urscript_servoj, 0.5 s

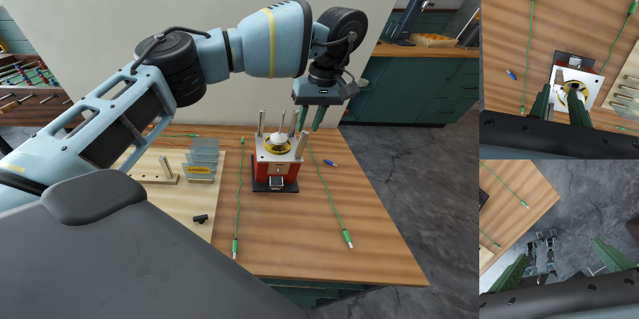R joints 147 55 -86 107 -57 114 -120, 378 -281 405, -1 1 -100, 0 -100 -1, 110. L joints 124 16 -91 65 -80 97 81, 588 99 250, 0 0 -100, -52 85 0, 30. Torso joints 454. Base. Head 32 45. Camera 154 43 521, 60 37 -71, 53 -85 0
servoj([2.5671, 0.9513, -1.5024, 1.8613, -0.9998, 1.9979, -2.0924]) # right
rq_move(0) # right
servoj([2.1588, 0.2713, -1.5924, 1.1311, -1.3910, 1.6955, 1.4175]) # left
rq_move(186) # left
set_torso([0.454])
set_base([0.000, 0.000, 0.0000])
set_head([0.5604, 0.7887])

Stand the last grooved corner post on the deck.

servoj([2.5670, 0.9525, -1.5022, 1.8616, -0.9999, 1.9980, -2.0931]) # right
servoj([2.1767, 0.5682, -1.5722, 1.4944, -1.3769, 1.7132, 1.4798]) # left
rq_move(163) # left
set_base([0.000, 0.000, 0.0002])
